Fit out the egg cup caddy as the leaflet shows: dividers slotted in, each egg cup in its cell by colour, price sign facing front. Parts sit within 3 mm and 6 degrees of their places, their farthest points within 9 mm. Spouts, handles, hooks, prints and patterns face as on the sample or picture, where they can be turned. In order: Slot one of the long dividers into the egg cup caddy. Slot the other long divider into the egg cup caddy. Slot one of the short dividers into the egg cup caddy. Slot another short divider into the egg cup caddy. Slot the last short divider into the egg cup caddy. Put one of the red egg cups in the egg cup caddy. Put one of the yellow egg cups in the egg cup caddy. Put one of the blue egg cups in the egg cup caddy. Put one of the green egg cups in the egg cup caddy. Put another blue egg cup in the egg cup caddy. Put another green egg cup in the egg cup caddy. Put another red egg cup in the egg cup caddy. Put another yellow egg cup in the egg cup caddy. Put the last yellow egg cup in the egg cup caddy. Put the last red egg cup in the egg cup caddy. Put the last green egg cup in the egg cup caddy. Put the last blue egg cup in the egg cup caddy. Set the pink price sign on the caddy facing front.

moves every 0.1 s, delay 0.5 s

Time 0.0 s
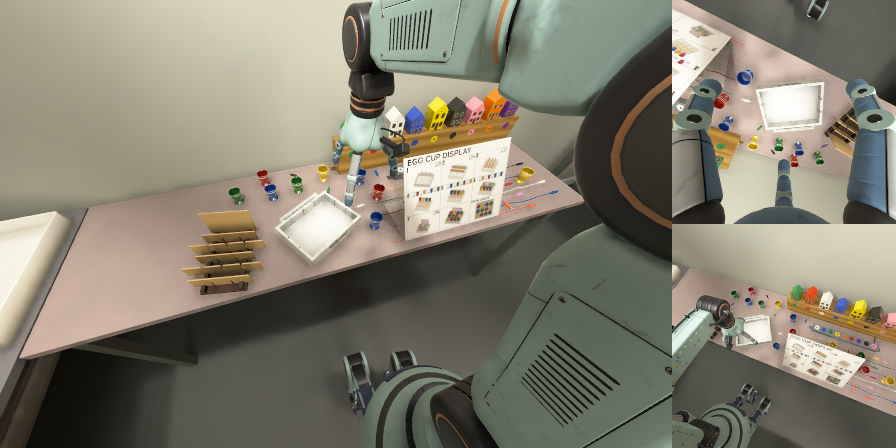C553 R512588352499600500402499481142t500418647i571541647m429541647e543511271

hold
B504501501
B513502504
B526504507
B538507510
B549509513
B557510515
B561511516
B563512517
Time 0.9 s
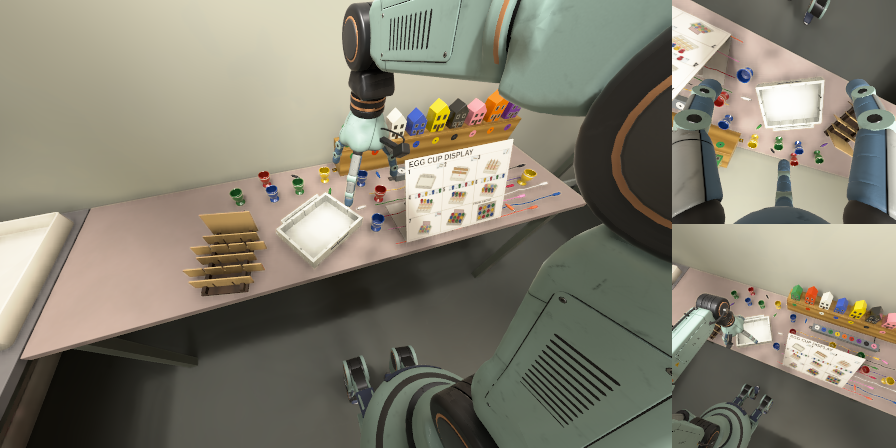C553 R512588352499600500402499481142t500418647i571541647m429541647e543511272

B562512517
B557510516
B550509514
B542507512
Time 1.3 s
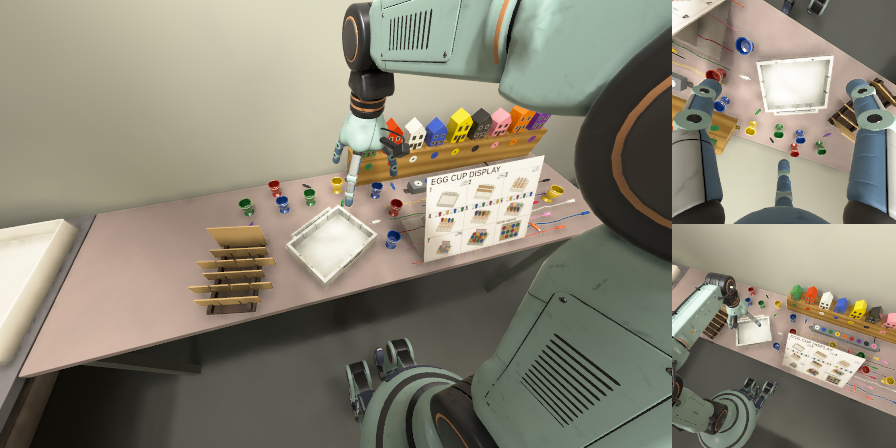C553 R512588352499600500402499481142t500418647i571541647m429541647e544511268

B531506509
B518503505
hold
hold
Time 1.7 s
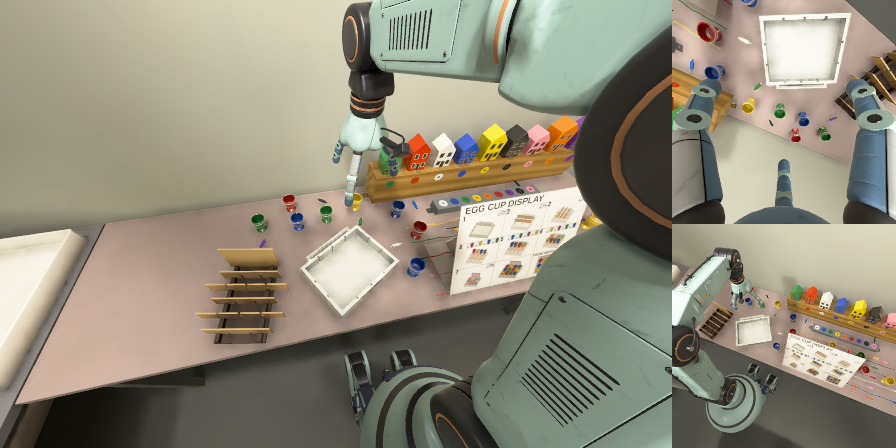C553 R512588351500600500402500481142t500418647i571541647m429541647e544511268

hold
hold
hold
hold
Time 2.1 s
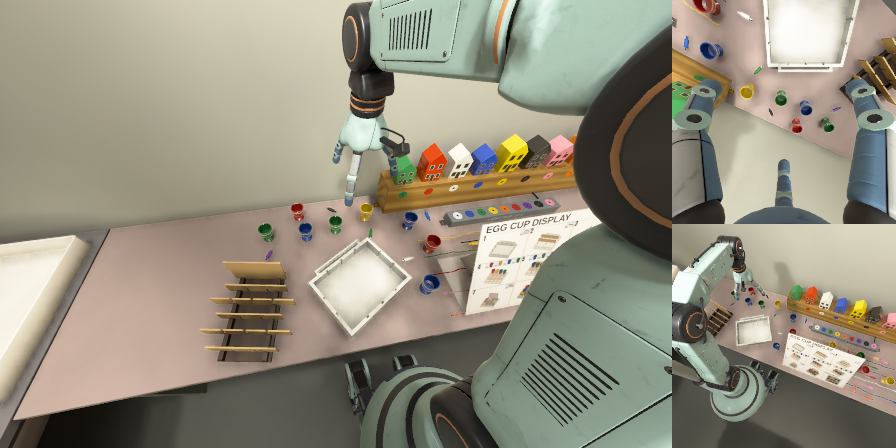C553 R512588351500600500402500481142t500418647i571541647m429541647e544511270

hold
hold
hold
R497502498t500508500i493496500m507496500
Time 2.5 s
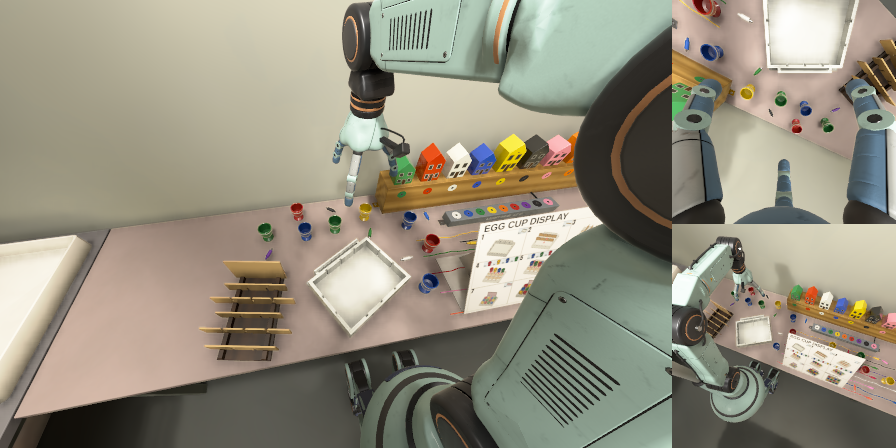C553 R512588352499600500402499481142t500418647i571541647m429541647e543511271

R494504495500501500500t500512500i490494500m510494500
R488508490500503500500t500511500i490494500m510494500
R483511485500506500500t500509499i491495499m509495499
R480513483500510500500t500506500i491495500m509495500
R479514482500514500500t500505500i490495500m510495500
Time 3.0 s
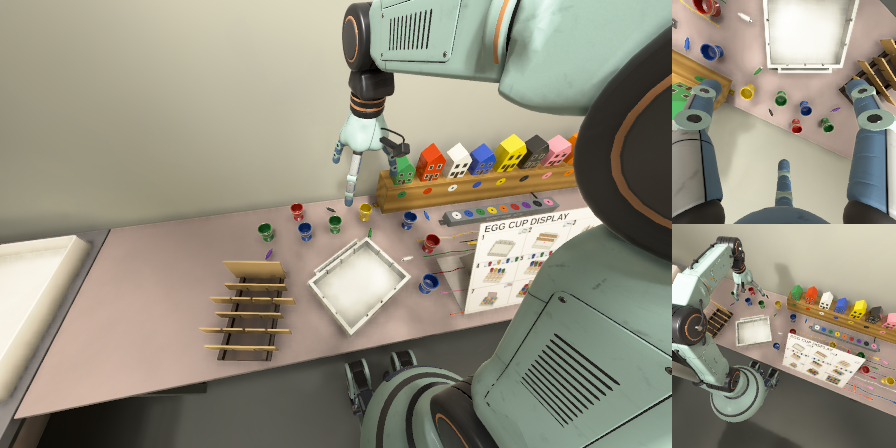C553 R512588352499600500402499481142t500418647i571541647m429541647e543511271

R479513483500516500500t500505500i490494500m510494500
R480512484500516500500t500507500i490494500m510494500
R481512485500517501500t500508500i490494500m510494500
R482512484500517501500t500508500i490494500m510494500
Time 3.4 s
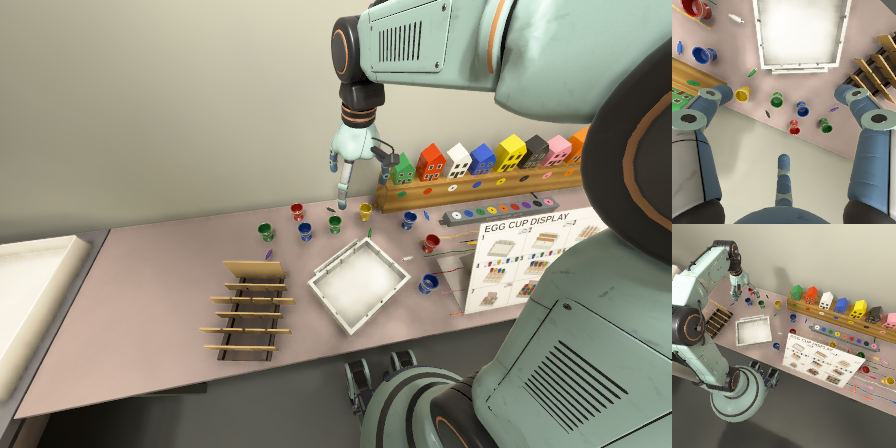C553 R507591347500600500401500486121t500431647i559534647m441534647e543511269

R482512484500517500500t500508500i490494500m510494500
R481512484499517500500t500508500i490494500m510494500
R481512485500517501500t500509500i489494500m511494500
R482512485500517501500t500511500i489494500m511494500
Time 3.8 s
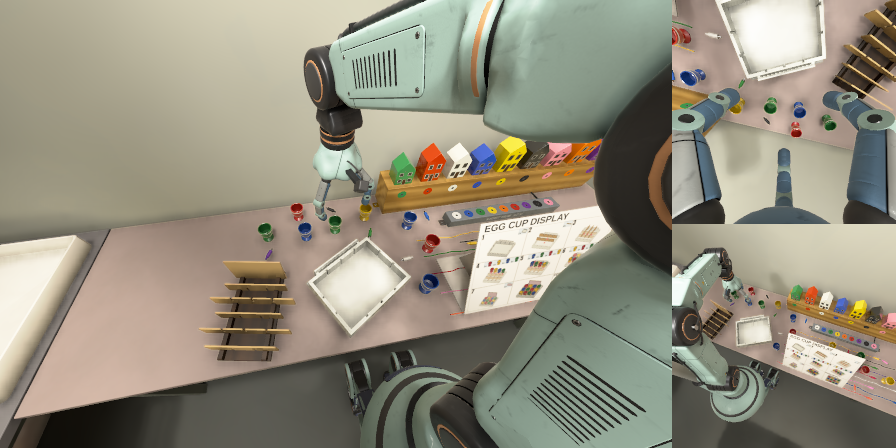C553 R498597340500600501400500508098t500438647i547527647m453527647e542511268

R482512485500517500500t500512500i489494500m511494500
R481512485500517500500t500512500i491495500m509495500
R481512485500517501500t500512500i495497500m505497500
R481512484500517501500t500513500i496498500m504498500
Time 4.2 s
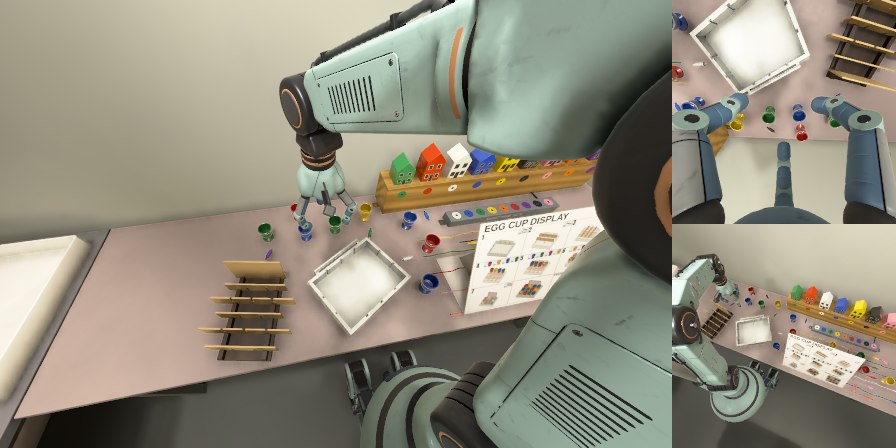C553 R490602333500600500406500533074t500448647i536521647m464521647e540511268

R482512484500517500500t500503499i495497498m505497498
R482512485499516500500t500512495i482490491m518490491
R481512485499517501500t500504499i496497498m504497498
R481512485500517501500t500514496i487493494m513493494
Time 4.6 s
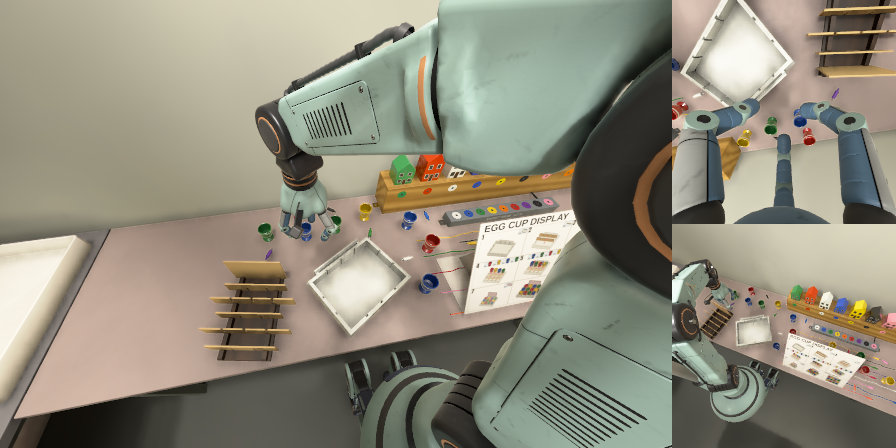C553 R482608326500600501417500556047t500462647i524514647m476514647e538511268

R482512484500517500500t500498503i510505505m490505505
R481512484500517500500t500498502i509505504m491505504
R481512485500517500500
R481511485500517501500
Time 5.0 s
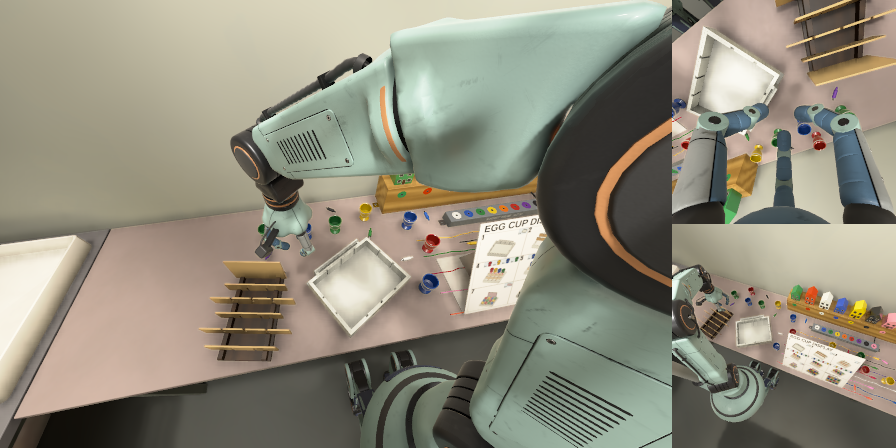C553 R474613320500600500434500575028t500473646i516510645m484510645e534512269

R481512485500517501500
R481512485500517500500
R480513484500516500500
R479513483500516501500
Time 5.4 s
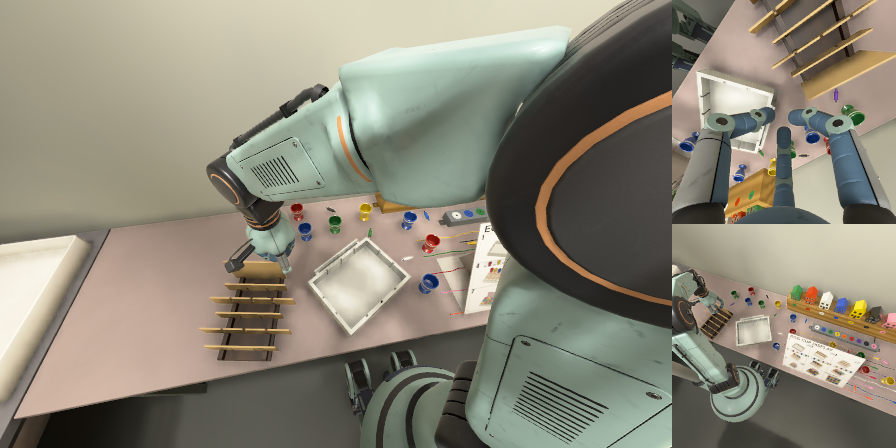C553 R466618313500600500455500590023t500478646i515509645m485509645e529513270

R480513483500513501500
R481513483500509500500
R483511486500505500500
R485509489
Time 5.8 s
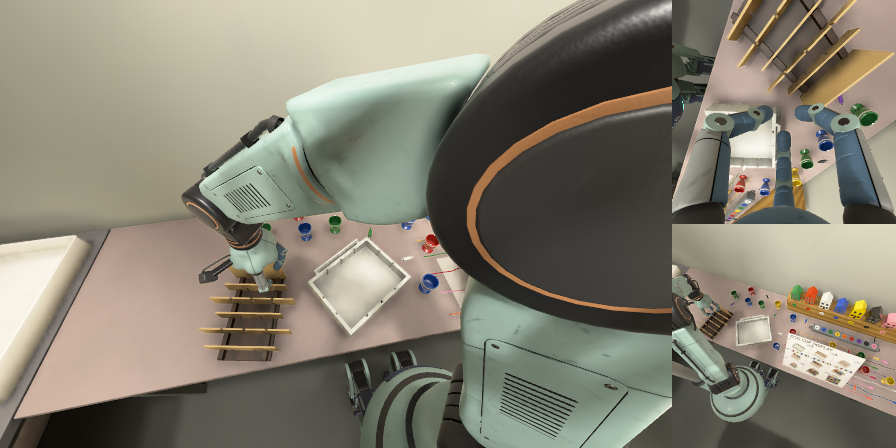C553 R457623306500600500480500598031t500477646i520511646m480511646e523515271

R490506492
R494504495
R497502497
hold
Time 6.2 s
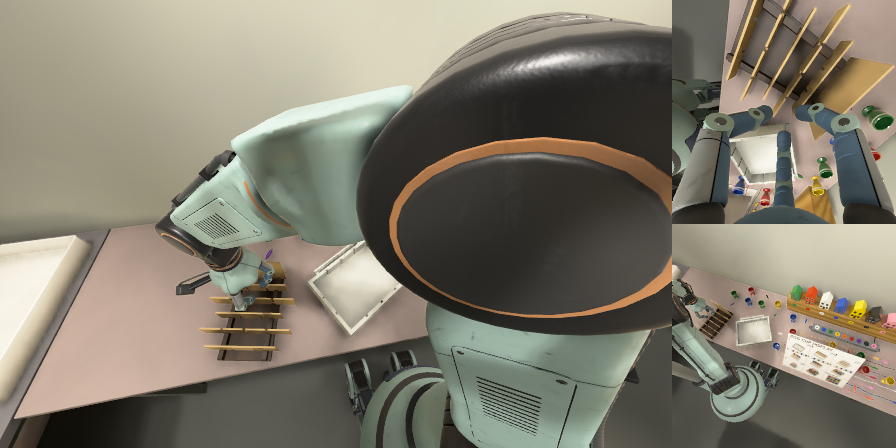C553 R449629298501600500499500600031t500477646i520511646m480511646e516518271

hold
hold
R498503497
R494508493
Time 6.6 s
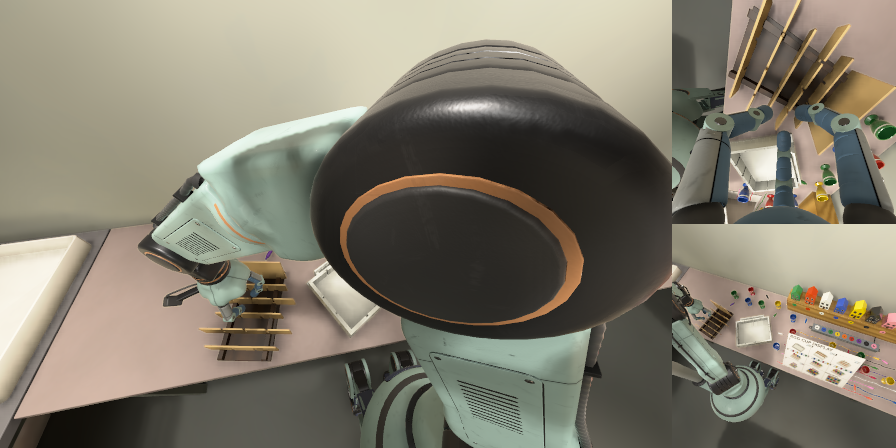C553 R444632295500600500501500600031t500477646i520511646m480511646e512520271

R489516487
R486522482
R486526482
R487527484
R491523489
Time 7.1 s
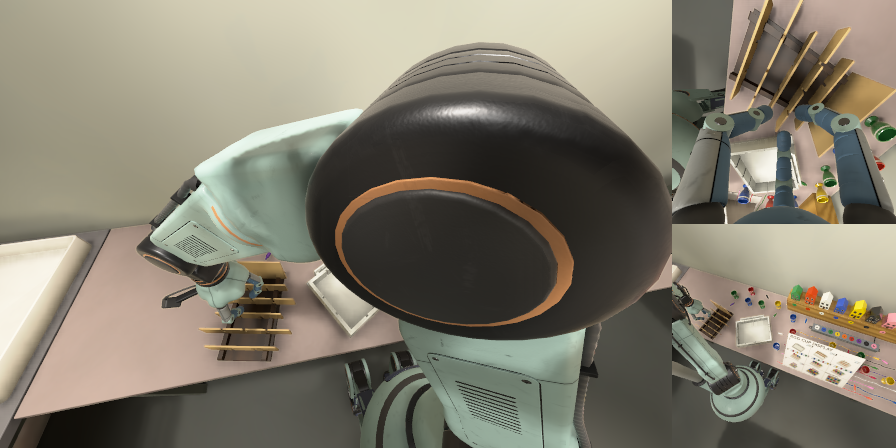C553 R443632294500600500501500600031t500477646i520511646m480511646e512520271

R495519493
R498512497
R499507499
hold
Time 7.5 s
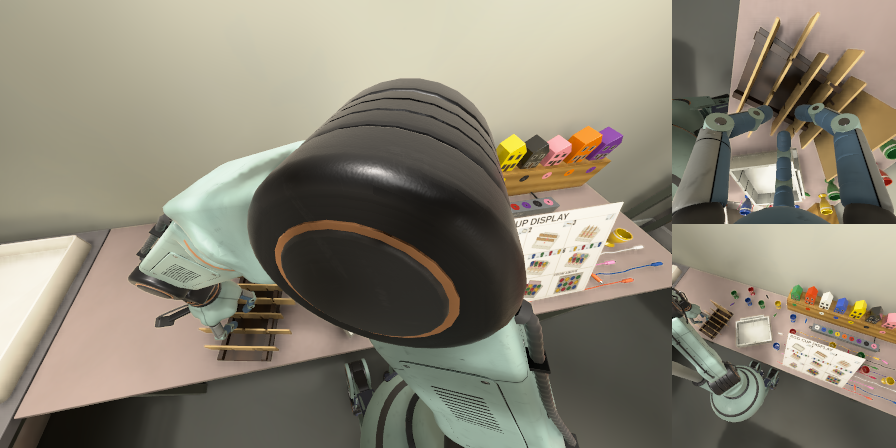C553 R439640288500600500501500600031t500477646i520511646m480511646e504524271

hold
hold
R500509500t500504500i496498500m504498500
R499517500
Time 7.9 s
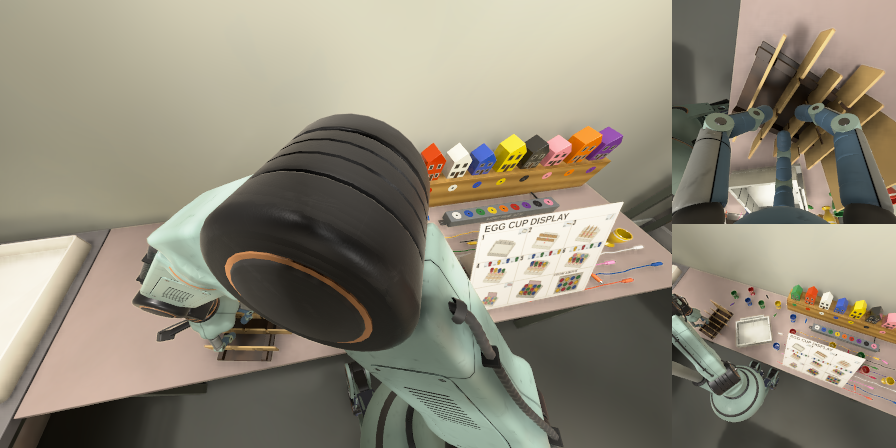C553 R435649284501600500501500600031t500477646i520511646m480511646e499528271

R499519501t500504500i496498500m504498500
R499516501t500504500i496497500m504498500
R501511500t500504500i496498500m504498500
R500506500t500504500i496497500m504497500
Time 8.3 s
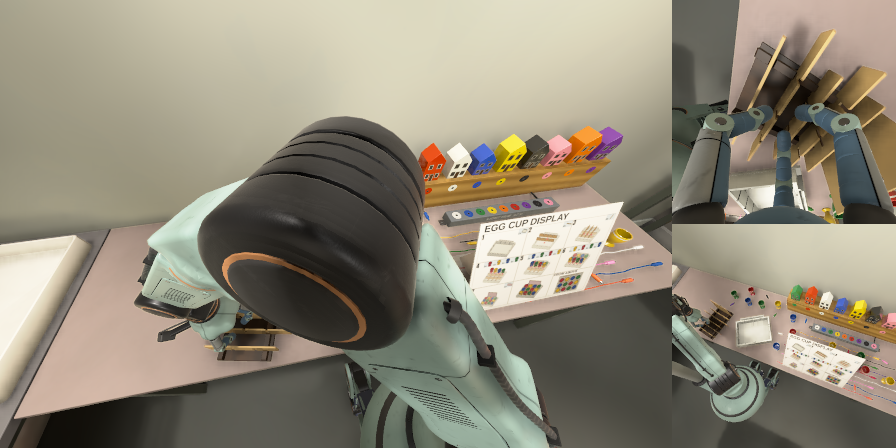C553 R435651284500600500501500600031t500477646i520511647m480511647e498528271

R500503500t500504500i495498500m504497500
Rt500504500i495497500m504497500
Rt500504500i495497500m505498500
Rt500504500i495497500m505498500
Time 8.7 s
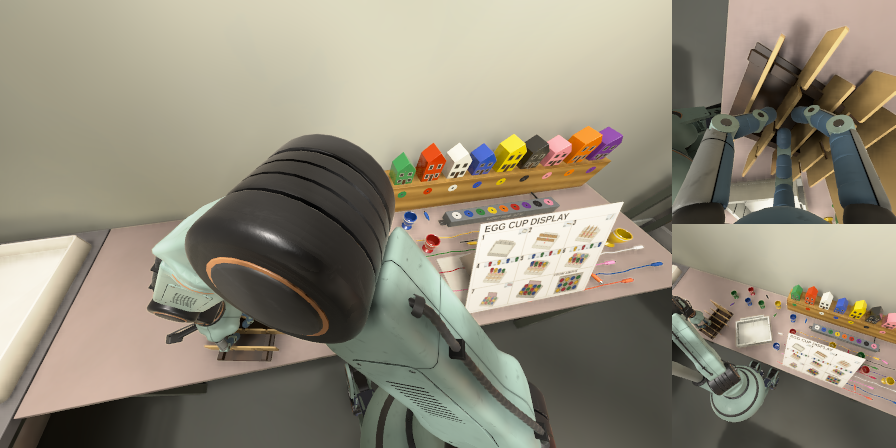C553 R435658284500600500501500600020t500482646i515509647m484509647e495532272

Rt500499500i495497500m505497500
Rt500499500i495497500m501499500
Rt500513493i485491489m514491490
Rt500525485i473484475m527484476
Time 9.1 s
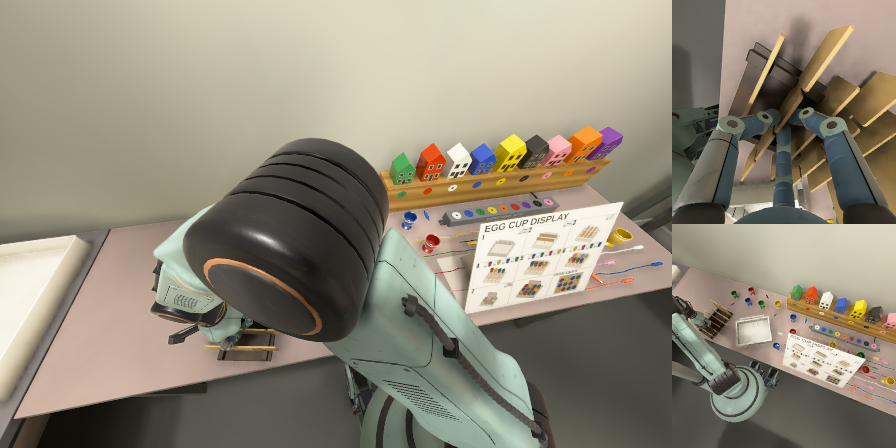C553 R435659284500600500501500600011t500486646i511506647m488506647e494533273

Rt500532477i466480462m535480463
Rt500530479i467480465m534480466
hold
hold
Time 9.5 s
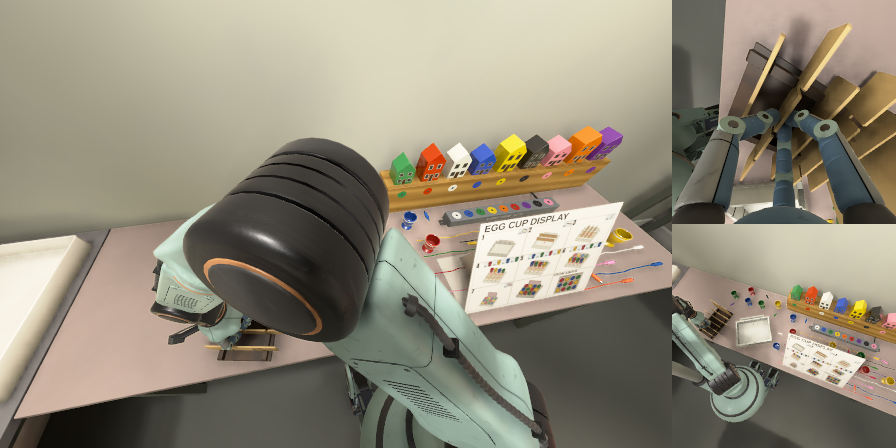C553 R435659284500600500501500600005t500486647i506504648m492505647e494533272

R500494500
R500488500
R502479501
R506472503500499500500
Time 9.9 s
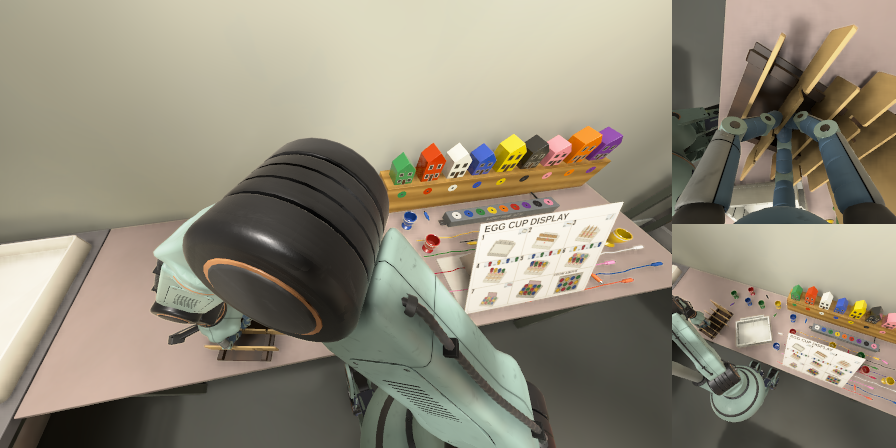C553 R435659284500600500501500600000t500490645i504504645m494504645e494533273

R517467508500495500500
R529467515500492500500
R539471520499489500500
R545475523499486499500
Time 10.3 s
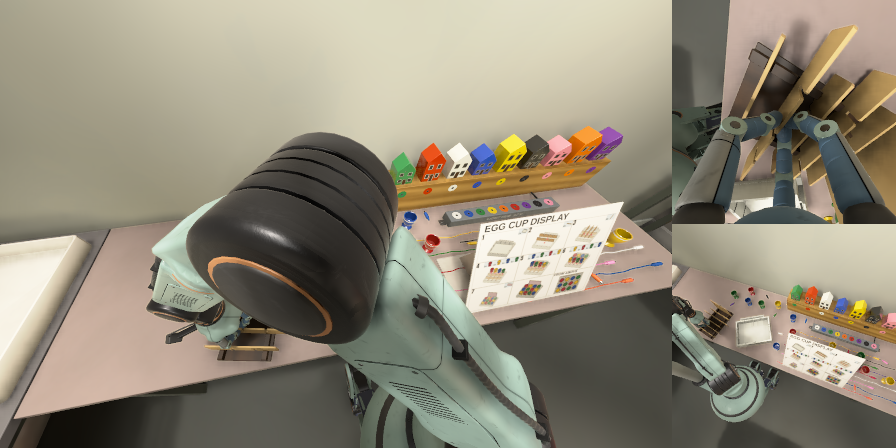C553 R435656284500600500501500600000t500490645i504504645m494504645e495531272

R547481525500485499500
R547486526500485499500
R548490526500485499500
R549494527500484499500
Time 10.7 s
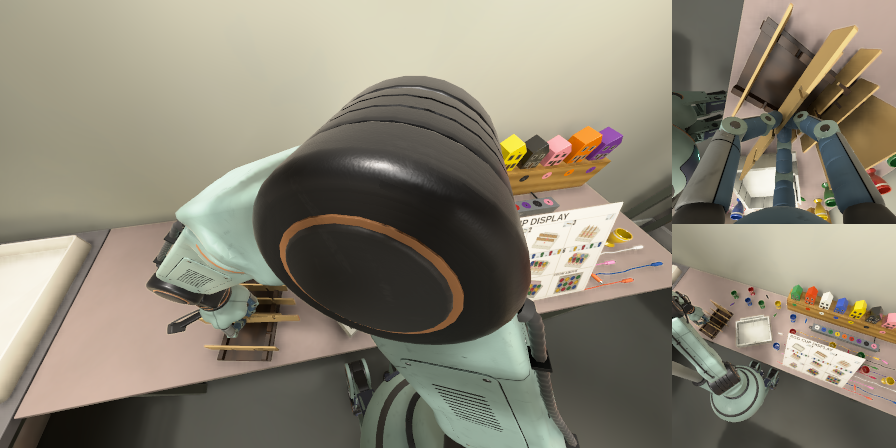C553 R444642289499600500492500600000t500490645i504504645m494504645e506523271

R550498528500484499500
R549501528500485499500
R548505527501485499500
R547509526501485499500
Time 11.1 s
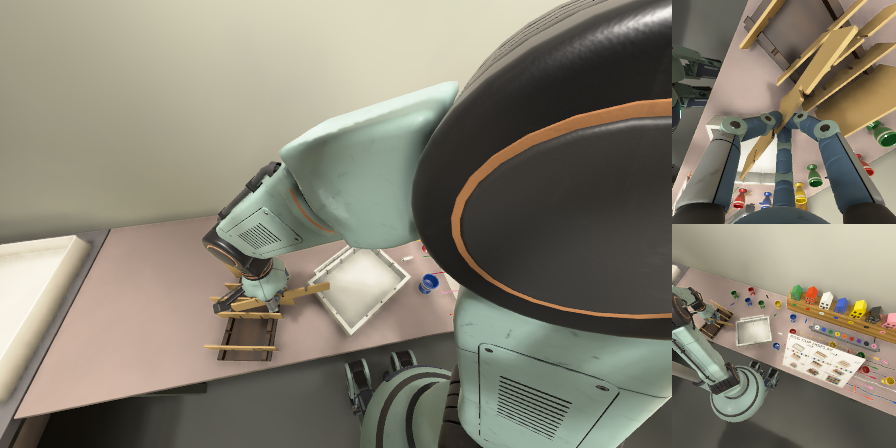C553 R464634300499600500470500595000t500490645i504504645m494504645e523516271

R541512523500488499500
R535514520500491499500
R527516516501495499500
R520516511501497499500
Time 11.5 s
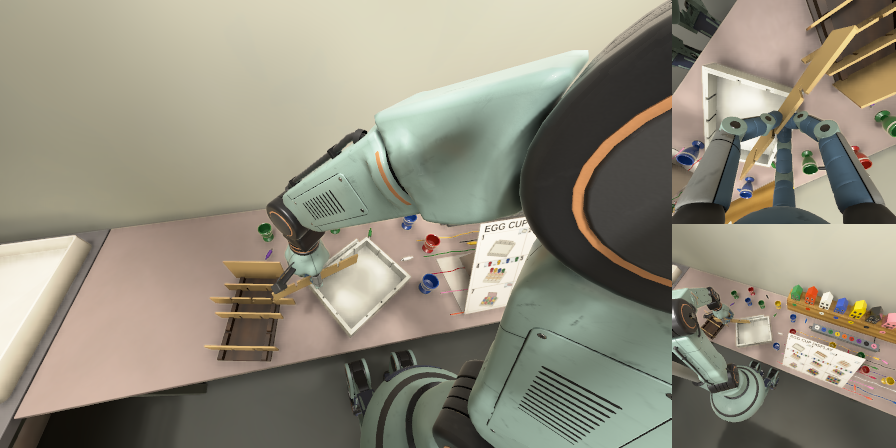C553 R485634312499600499449500586000t500490645i504504645m494504645e534512270

R511514506500499500500
R505511503500500500500
R502507502
R501503501
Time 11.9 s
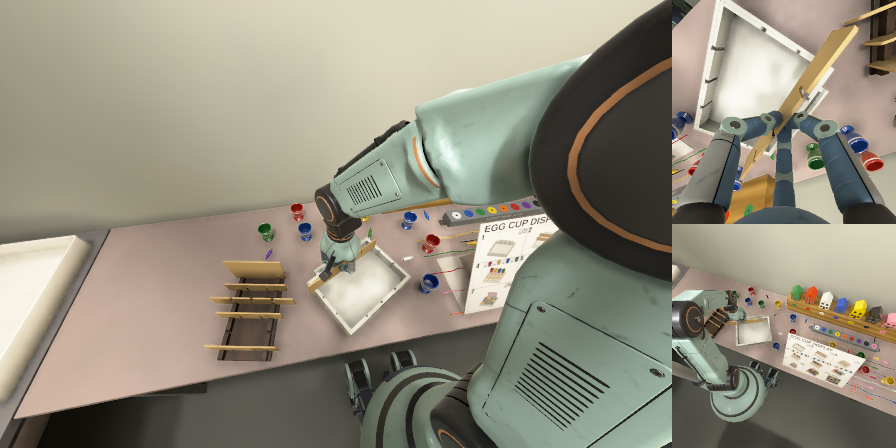C553 R501638320499600499436500577000t500490645i504504645m494504645e538512272

hold
hold
R502506498502499499500
R503512497503498498500
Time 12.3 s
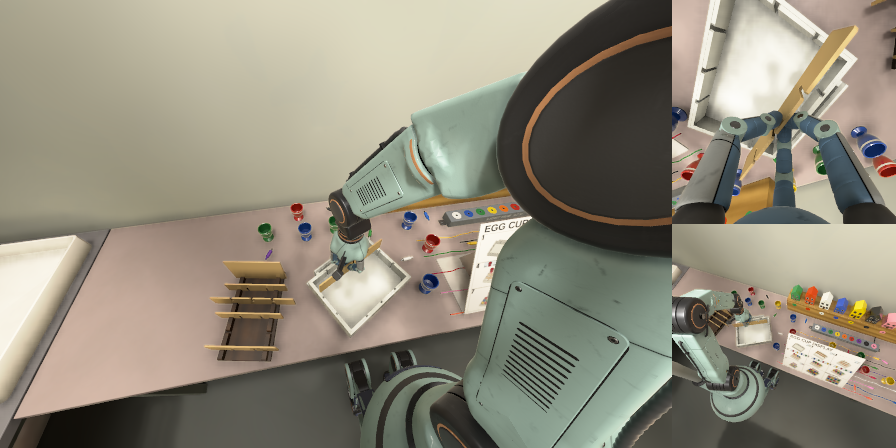C553 R507644324500600500435500576000t500490645i504504645m494504645e537514277

R503512497
R501509499
R500508500
R500508500
R500508500
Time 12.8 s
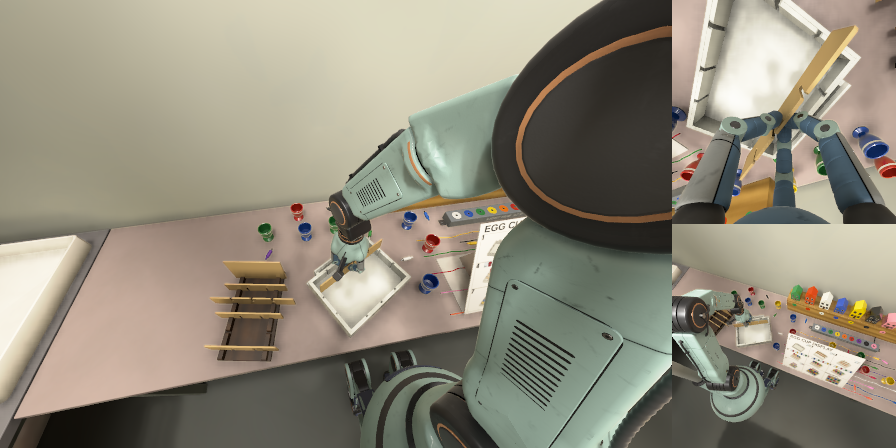C553 R507646324500600501434499575000t500490645i504504645m494504645e537515277

R500507500
R501505500
R501504500
hold
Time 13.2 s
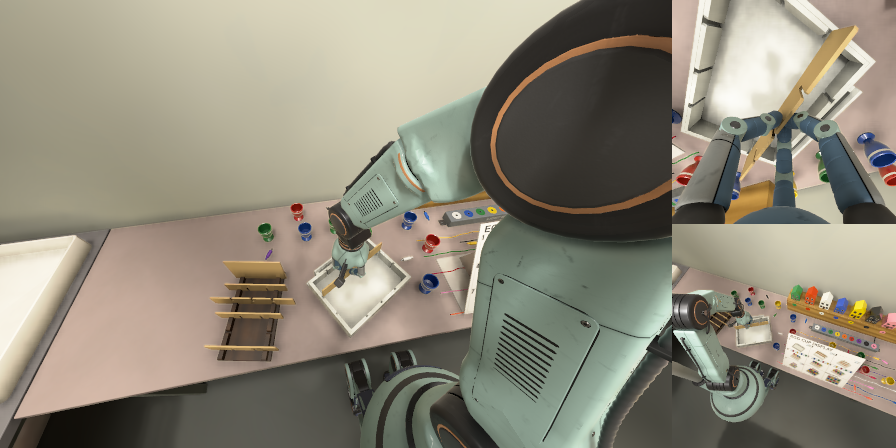C553 R508650323502600503433499575000t500490645i504504645m494504645e535516280

hold
R500501501
hold
hold
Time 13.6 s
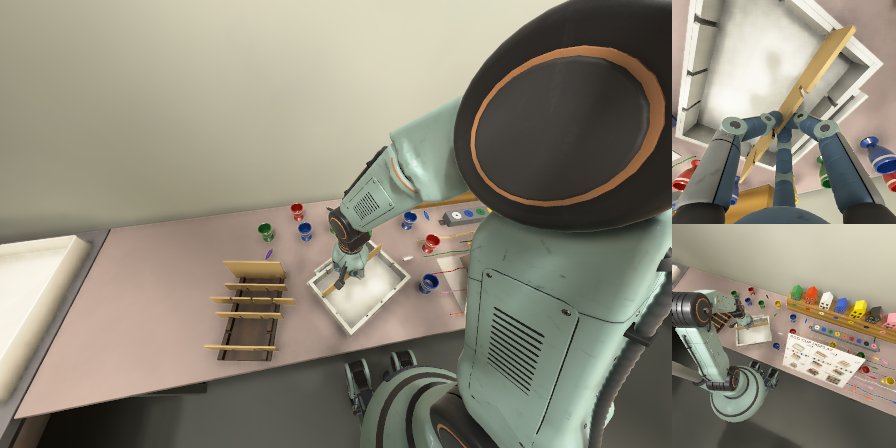C553 R508653323502600503433499574000t500490645i504504645m495504645e534517282

R499501499
R498503498
R499504498500501500500
R499504499
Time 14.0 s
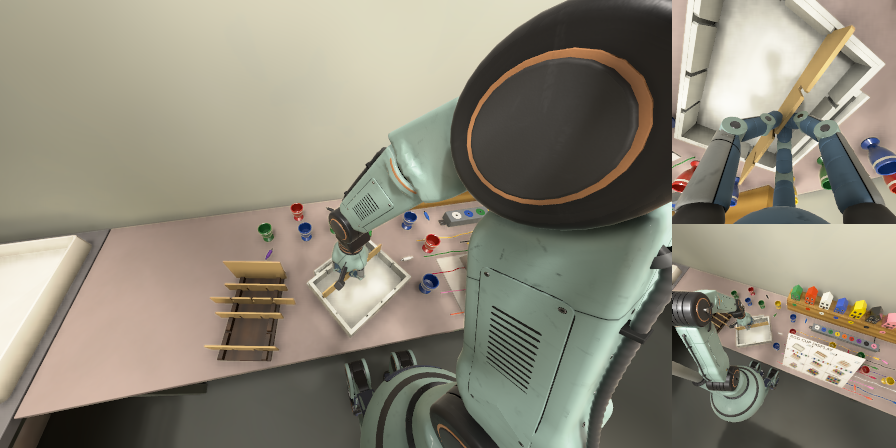C553 R508654323502600503433499574000t500490645i504504645m495504645e534517282

R500506500
R501509501
R501510501
R500511500
R500511500
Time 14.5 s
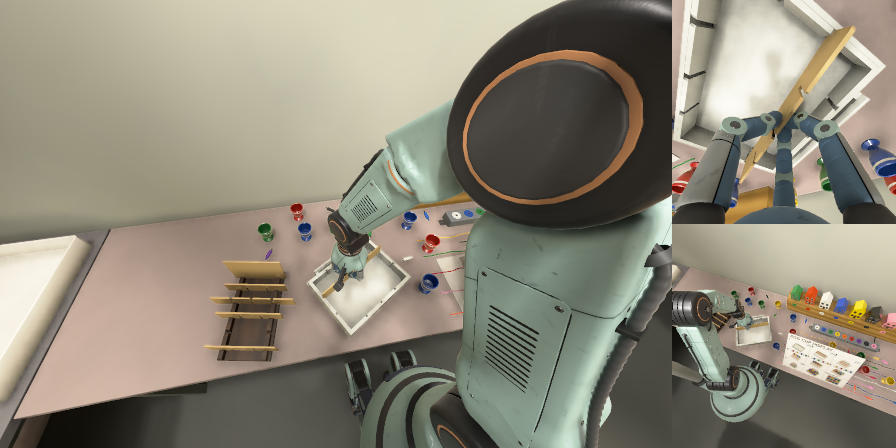C553 R507655322502600503434499575000t500490645i504504645m494504645e533518283

R500509500
R500506500
R500504500
hold
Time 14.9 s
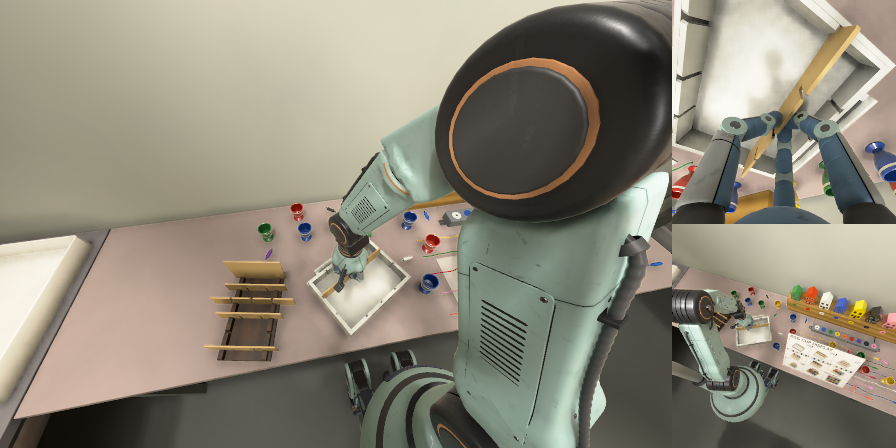C553 R508657323502600503434499575000t500490645i504504645m495504645e532519285

hold
R500503500t500515492i481488486m519489486
R500502500t500501500i499500500m501500500
Rt500498500i502501500m498501500
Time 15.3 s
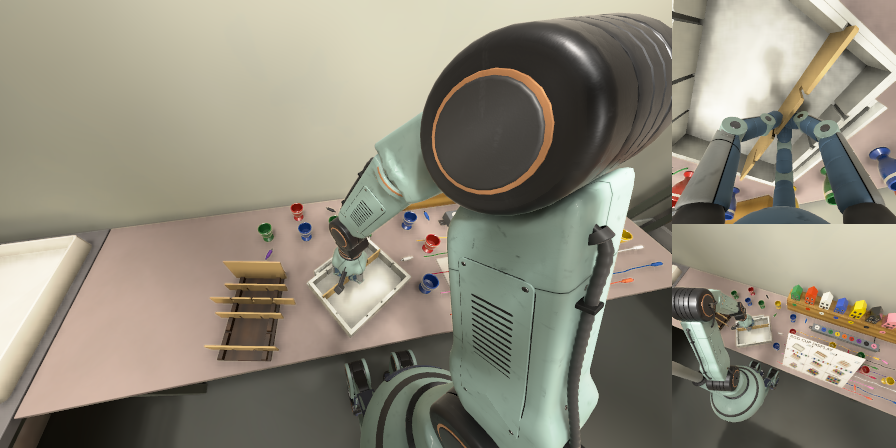C553 R508661323502600503434499575000t500490645i504504645m495504645e531521287

R500502500t500496500i503502500m497502500
R500497500t500489500i511505500m490505500
R500489500t500485500i513506500m489506500
R500479500t500491501m490505501
R497471500t500497501m494503501
R485466497500503500500i503501501
R472465494499508500500t500501500
R460470491499512500500i501500500m499500500
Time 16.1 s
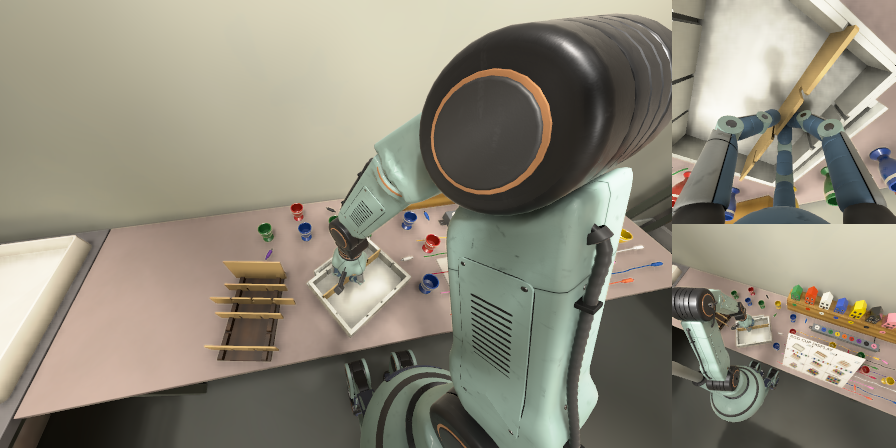C553 R508660323502600502434499575009t500485646i508507646m490507646e531521287

R453478488500515501500
R448484487500516501500
R446489486499517501500
R445494486499517501500
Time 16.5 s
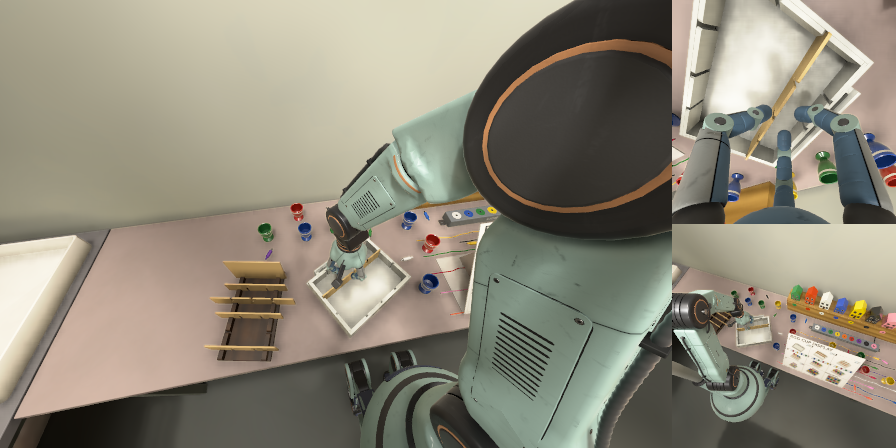C553 R505649322502600503435499576030t500476647i519512646m481511647e534516279

R445497486500517502500
R445501486500517502500
R446505486499516501500
R448511487499516501500
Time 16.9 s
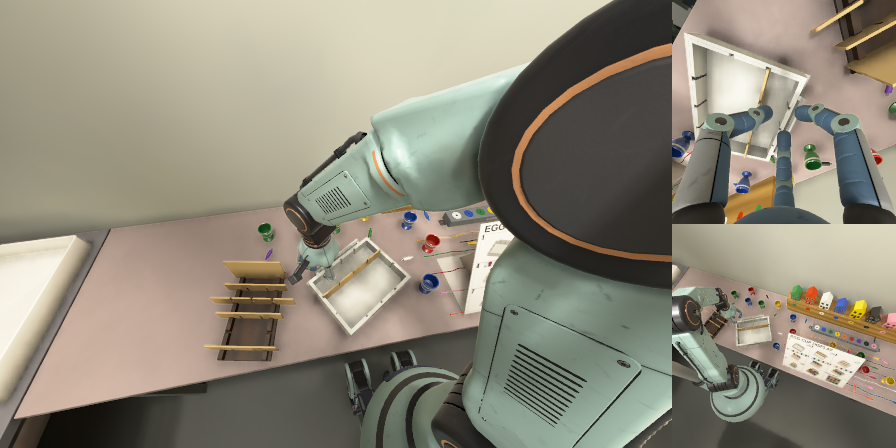C553 R486638317502600502452499588030t500477647i520512646m480511647e531514274

R452516488500515502500
R460519490500511502500
R469520493500507501500
R478520495500504501500
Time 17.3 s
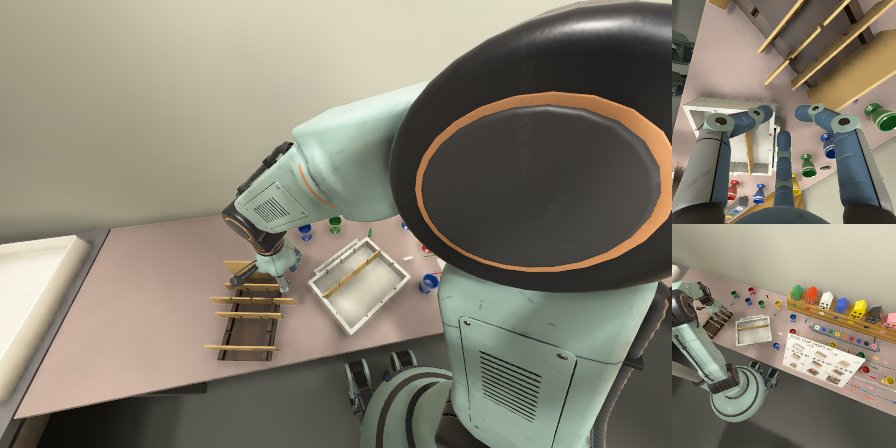C553 R462636311501600502476499597031t500477647i520512646m480511647e520518276

R486519497500502501500
R493514498
R497508500
R500504500
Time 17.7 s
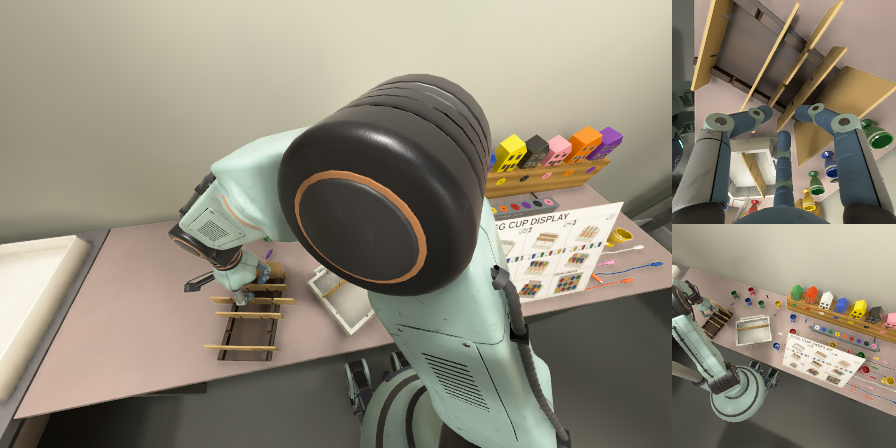C553 R444641306501600501495499600031t500477647i520512646m480511647e506526278

hold
R500500500
hold
R500501500t500505500i496498500m504498500
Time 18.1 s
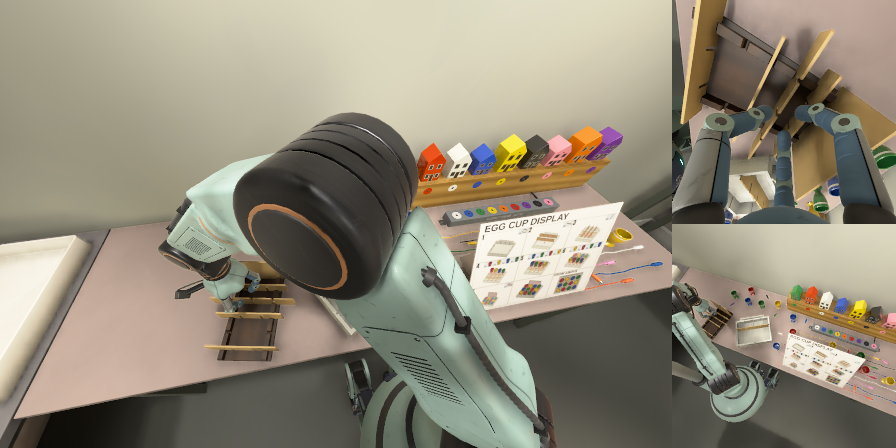C553 R435650304500600500501500600031t500477647i520512646m480511647e499532279

R500507500
R500514500t500505500m504498500
R500517500t500505500i496498500m504497500
R501516500t500505500i496498500m504497500
R501511500t500505500i496498500m504497500
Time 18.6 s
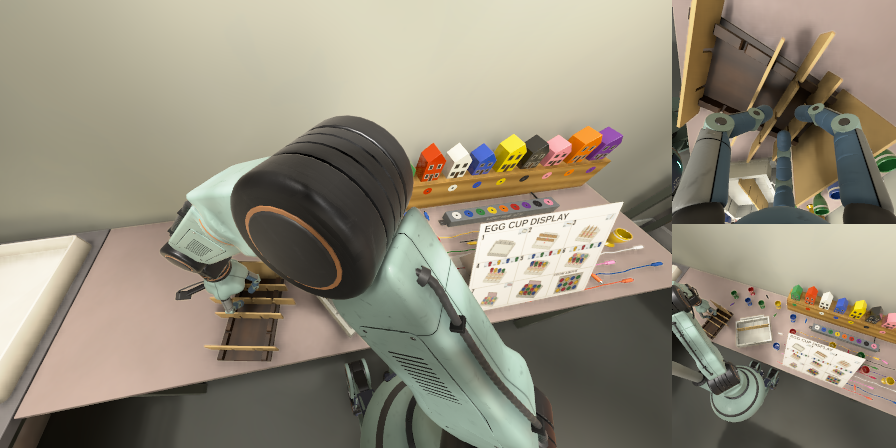C553 R435651304500600500501500600031t500477647i520512646m480511647e498532279

R500506500t500505500i496497500m505498500
R500503500t500505500i496497500m505498500
Rt500505500i496497500m505498500
Rt500500499i496497500m505497500
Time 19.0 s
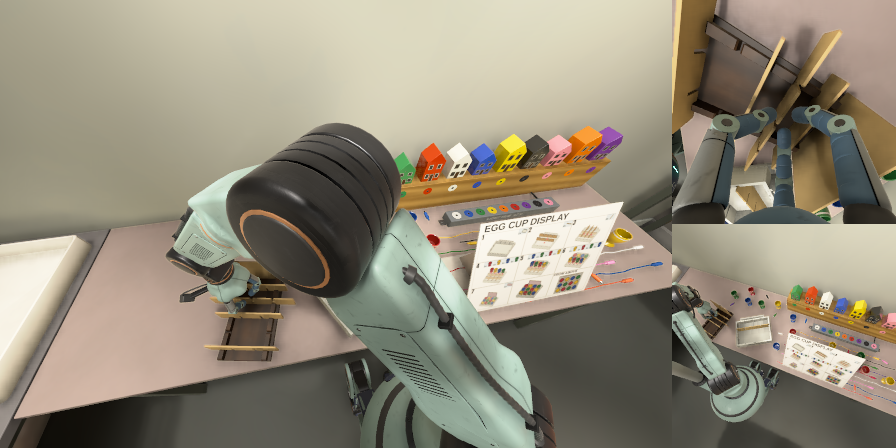C553 R435656304500600500500500600021t500482647i516510646m484509647e496535280

Rt500499500i495497500m500499500
Ri495496499m499499499
Ri495496499
Rt500513493i486491490m516490490
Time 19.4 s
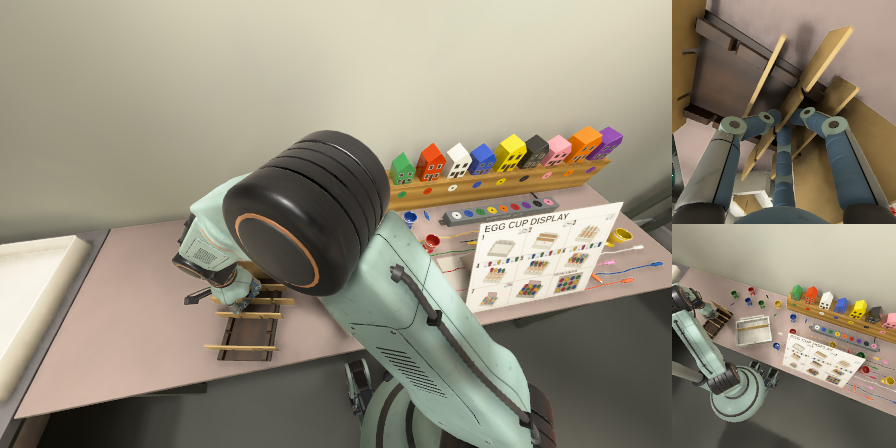C553 R435659304500600500500500600010t500488647i511507647m489507647e495536281

Rt500524485i474484477m530483477
Rt500532477i466480463m537479464
Ri467480465m535480466
Rm534480466
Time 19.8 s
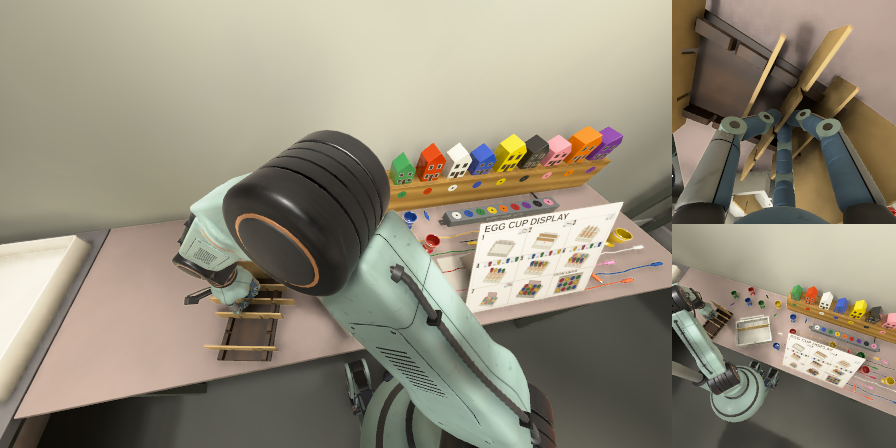C553 R435659304500600500501500600006t500487647i508505647m491506647e495536281

Rt500529479
R500499500
R500495500
R500489500
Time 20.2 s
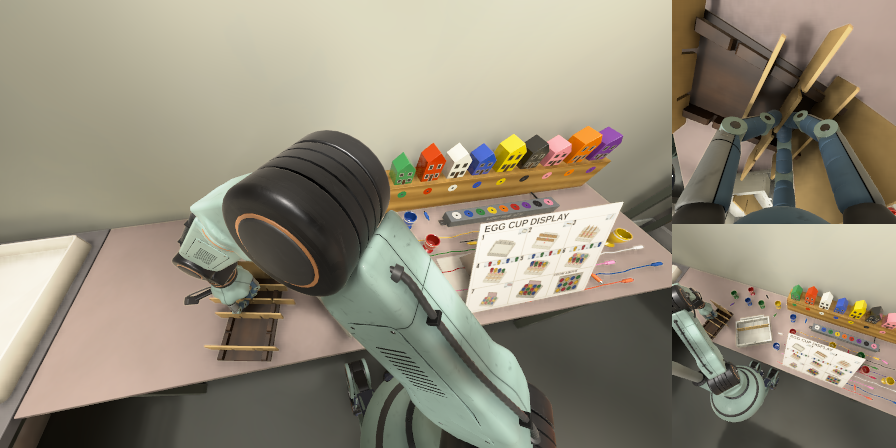C553 R435659304500600500501500600000t500489646i505503646m495503645e495536281

R502479500
R506471500499499500500
R519467501499496500500
R533468503500493500500
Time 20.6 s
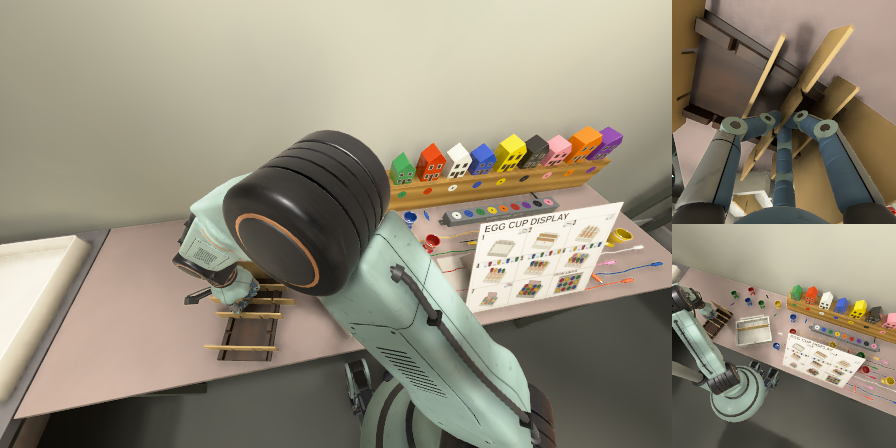C553 R435659304500600500501500600000t500490646i505503645m495503645e495536281

R544473504500489500500
R551479505500486499500
R554483505500484499500
R555487505500484499500
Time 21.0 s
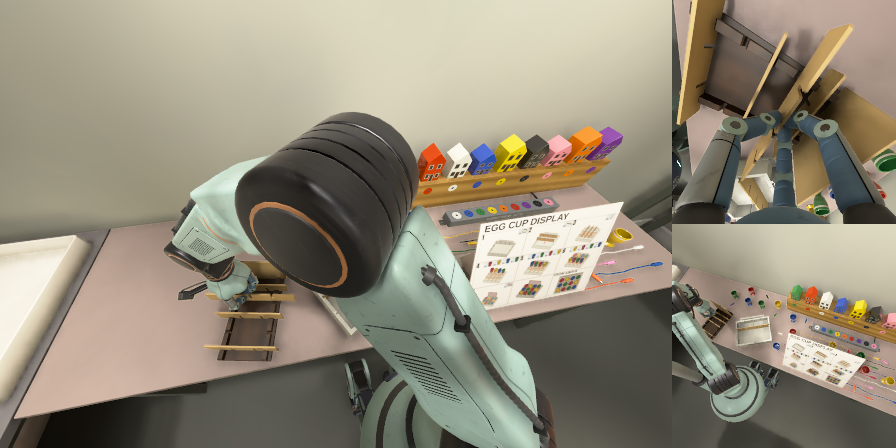C553 R437649304500600500499500600000t500490646i505503645m495503645e499532279

R556491505500485499500
R557495505499485499500
R557499505499484499500
R557503505500484499500
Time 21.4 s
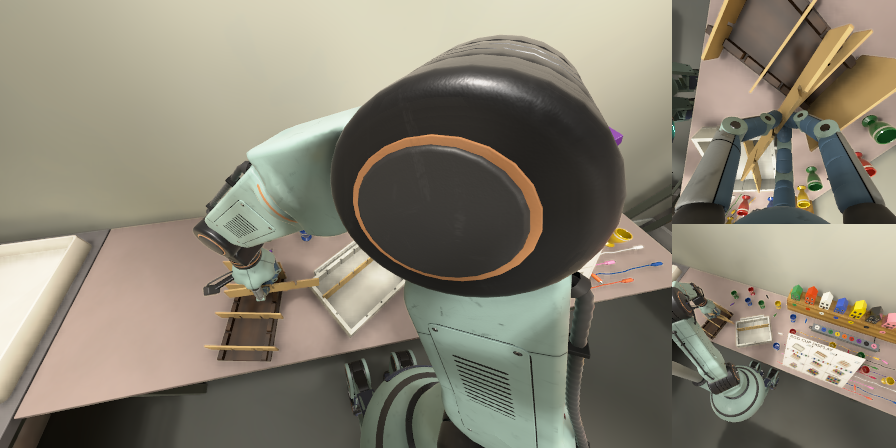C553 R457638306499600500482500598000t500490646i505503645m495503645e515521276

R555506505500484499500
R553508505500485499500
R548511505500488499500
R542514504500491499500
